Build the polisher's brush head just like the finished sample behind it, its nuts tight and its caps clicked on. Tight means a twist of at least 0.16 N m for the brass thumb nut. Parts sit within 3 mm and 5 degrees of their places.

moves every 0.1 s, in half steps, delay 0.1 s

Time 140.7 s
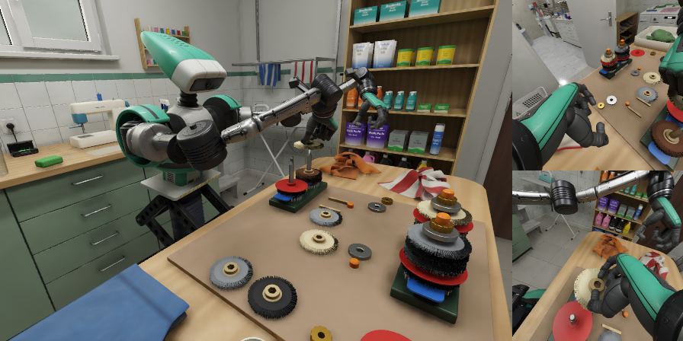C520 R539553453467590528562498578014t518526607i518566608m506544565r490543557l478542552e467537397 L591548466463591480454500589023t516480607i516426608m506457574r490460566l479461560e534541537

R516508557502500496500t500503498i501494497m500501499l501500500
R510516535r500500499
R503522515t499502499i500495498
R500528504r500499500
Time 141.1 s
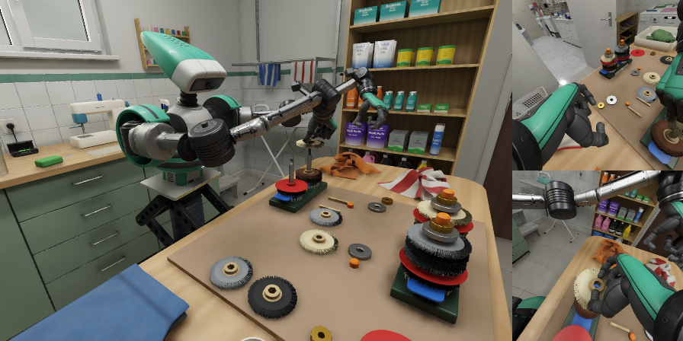C520 R542555463468590529562497578014t518526607i518566608m506545564r490543557l479542552e469538401 L591548466463591480454500589023t516480607i516426608m506457574r490460566l479461560e534541537

R500530500m500499501
R500530500502502501500i501495498l500499501
R500528500
R498530499500500500500
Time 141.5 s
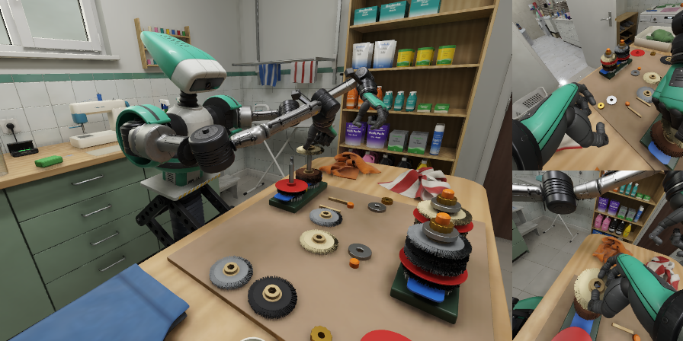C520 R542562464469590530563496578014t517526607i517566608m506544565r490542557l478541552e469543400 L590548466463591480454500589023t516480607i516426608m506457574r490460566l479461560e534541537

R498530499
R500538500e496514495
R500548500e496516495
R500544500
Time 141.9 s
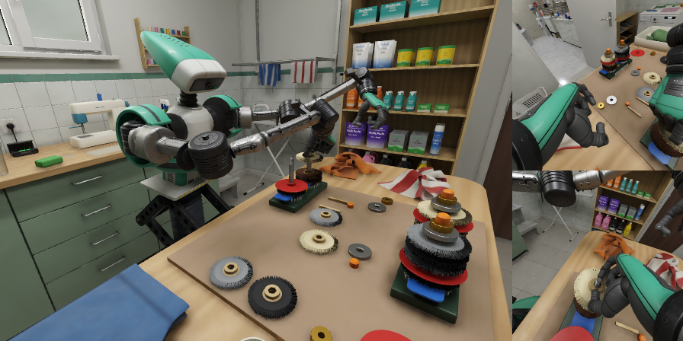C520 R542570464469590530563496578014t517526607i517566608m506544565r490542557l478541553e468546399 L590548466463591480454500589023t516480607i516426608m506457574r490460566l479461560e534540537

R500536500
R500526500r500500501
R500518500500498500500i501497499
R500510500t500501500i500499500r500500499
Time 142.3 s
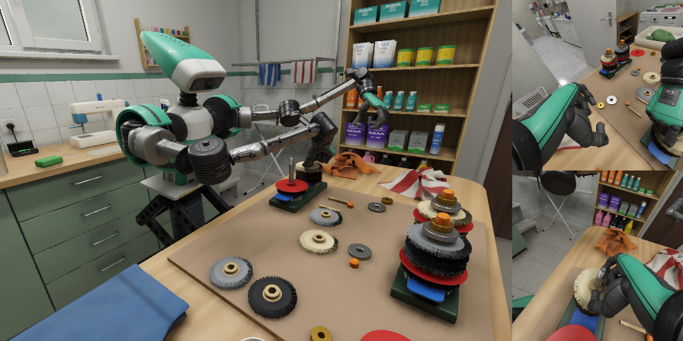C520 R542577464469590530563496578014t517526607i517566608m506544565r490542558l478541553e468549399 L590548466463591480454500589023t516480607i516426608m506457574r490460566l479461560e534540537

R500504500500502500500t500499500i500501500r500500499
R500500500t500498500
Rt500497500i500503500
Rt499497500i499503500
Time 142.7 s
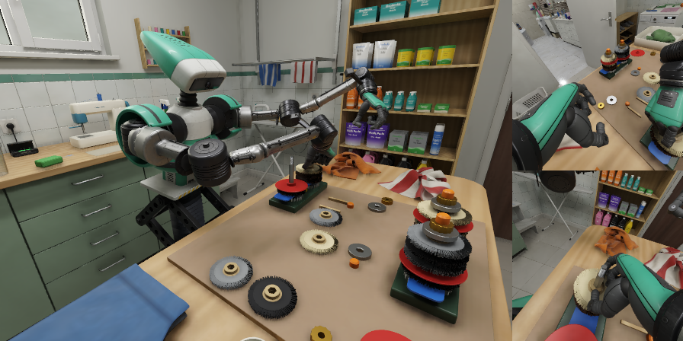C520 R542578464469590530563496578015t517525607i518567608m506544565r490542557l478541553e467550398 L590548466463591480454500589023t516480607i516426608m506457574r490460566l479461560e534540537

Rt499495500i499507500m500500504r500499502l500499502
Rt499497499i499505499m500500506r500497503l501498503
Rm500500506r500499506l501498503
R500496500m500500505l501499503
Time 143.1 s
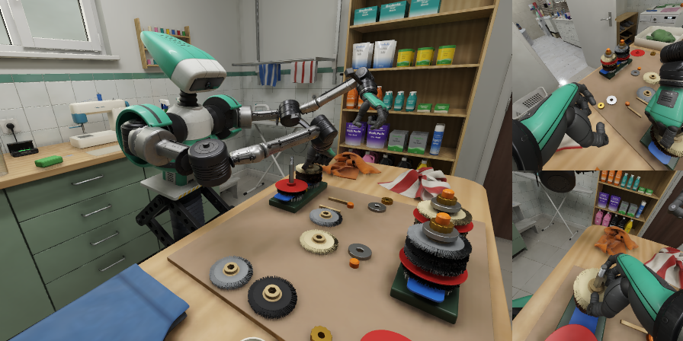C520 R542578464469590530563496578023t516520606i517573608m506544570r490540560l479539555e467550398 L590548466463591480454500589023t516480607i516426608m506457574r490460566l479461560e534540537

R500486500r500500503
R500470500m500500502r500500502l500500502
R500442500r500500502
R499420497l500500501
